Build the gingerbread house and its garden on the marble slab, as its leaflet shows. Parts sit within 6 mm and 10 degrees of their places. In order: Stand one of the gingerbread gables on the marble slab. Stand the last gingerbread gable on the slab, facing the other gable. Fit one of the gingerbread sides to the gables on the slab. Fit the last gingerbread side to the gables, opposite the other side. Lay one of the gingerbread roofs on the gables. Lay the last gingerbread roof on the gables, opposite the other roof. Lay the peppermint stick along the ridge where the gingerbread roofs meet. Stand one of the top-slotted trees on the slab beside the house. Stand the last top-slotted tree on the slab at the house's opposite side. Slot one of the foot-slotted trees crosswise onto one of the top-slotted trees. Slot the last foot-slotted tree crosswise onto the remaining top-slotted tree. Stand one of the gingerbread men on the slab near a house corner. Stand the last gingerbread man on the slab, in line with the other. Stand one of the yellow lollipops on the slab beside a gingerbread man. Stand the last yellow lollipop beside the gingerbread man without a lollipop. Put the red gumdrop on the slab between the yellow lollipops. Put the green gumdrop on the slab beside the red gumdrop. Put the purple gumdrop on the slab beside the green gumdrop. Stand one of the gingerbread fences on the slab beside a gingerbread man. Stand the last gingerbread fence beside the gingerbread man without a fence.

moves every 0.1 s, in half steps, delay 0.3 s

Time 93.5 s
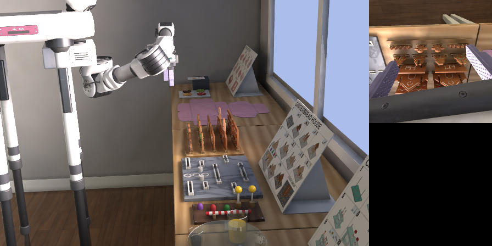C517 R482605758500600500478500597110e474564670

hold
B500497497
B499491489
B497482479
B495473470
B494467464
B493465460
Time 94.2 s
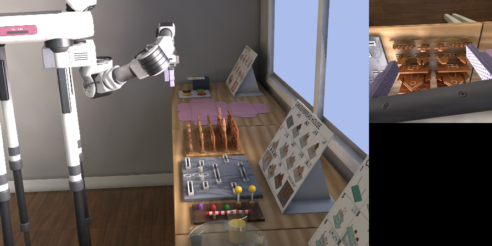C517 R483606754500600499480501598110e474563667

B493465459
B494467462
B495472468
B496480477
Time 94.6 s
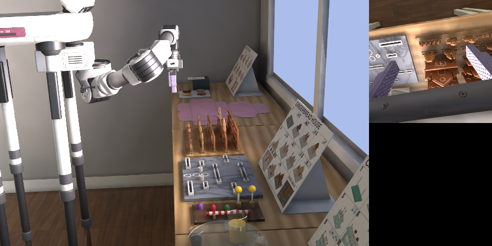C517 R488606724500600500491500600110e469564641

B498489487
hold
hold
hold
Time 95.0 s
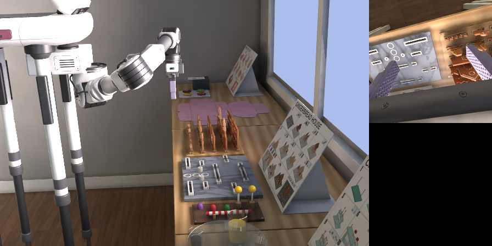C517 R489605701500600500499500600110e462564618

hold
hold
hold
hold
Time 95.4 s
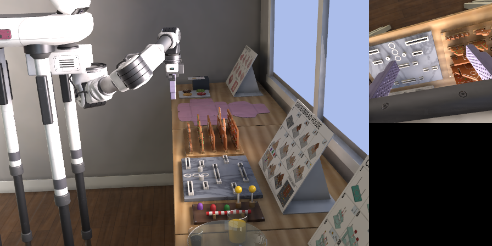C517 R489606701500600500499500600110e462564616

R509502505500506500460
R519504512500514500460
R530506521500524500460
R539506526500532500500
R543508528500534500500
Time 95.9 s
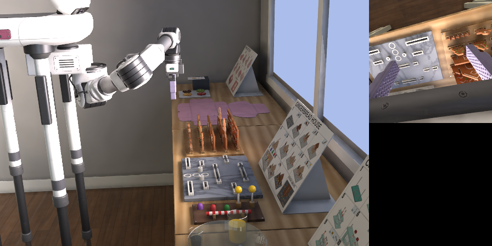C517 R489606701500600500501500600110e462563617

R545508529502536498460e531498531
R545508529500538498460e539514530
R543508530500536500460e535510530
R543508528500536500467
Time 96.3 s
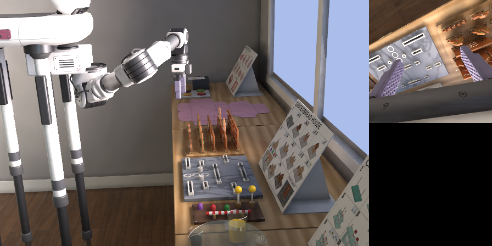C517 R497607706499600499522501597085e466560622

R543506528502536498500
R541506528502538498500e527506529
R541508528500538500500e535522530
R543510528500536500500e532516533
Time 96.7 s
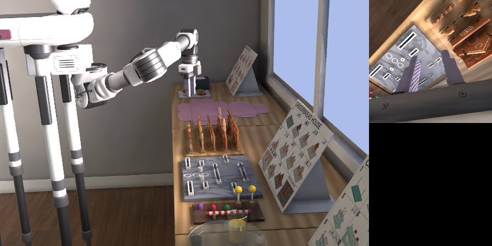C517 R507609712499600499548501588028e474561629

R543508528500536500500
R541506528500536500500
R541508528500536498500
R543508528502536498500
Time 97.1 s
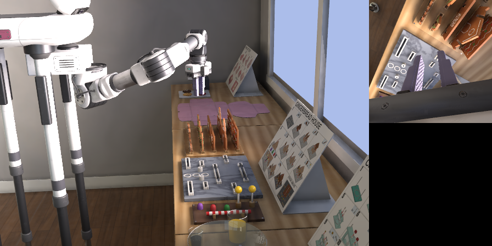C517 R516611718499600500571501571024e480563636

R543508528502536500500
R543508528500538500500
R543508530500538498500
R546508531500536498500
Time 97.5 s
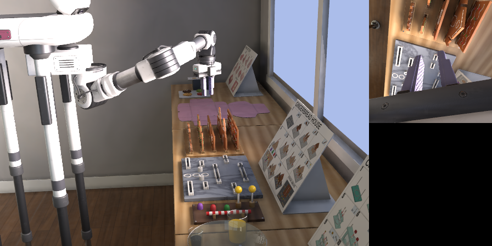C517 R525613724500600500587500549024e484562644

R545512529500536500500
R543534528502532500500
R537558522502528498500
R522578514500516500500
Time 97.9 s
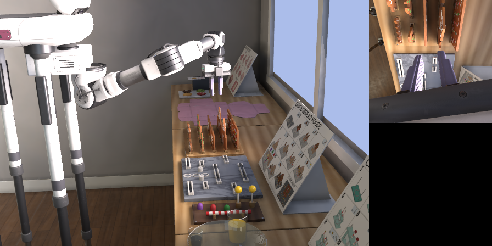C517 R535614730500600500597500523024e489562653

R509586505
R500572500
R500548498500500498500
R500522500
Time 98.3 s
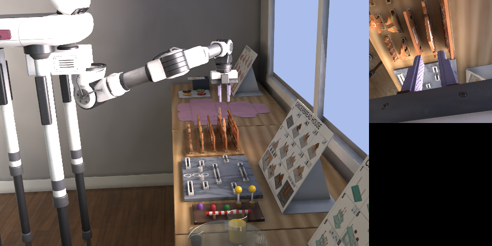C517 R542626735499600500600501503024e493567659

hold
hold
hold
R496520500
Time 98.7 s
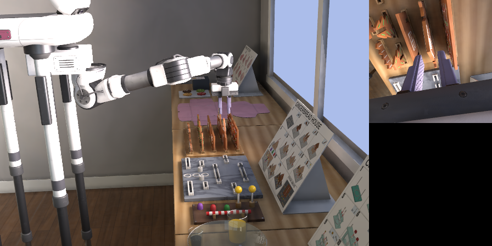C517 R542637735500600500600500503024e494572658

R494544501
R498570500
R500580500
R500572500
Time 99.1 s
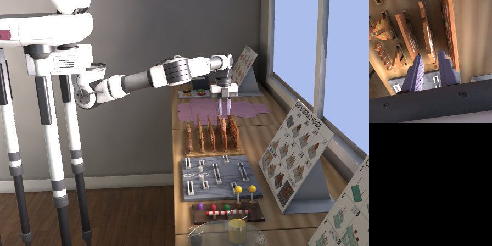C517 R541640735500600500600500503024e494573658

R500550500500500500492
R500526500
hold
hold
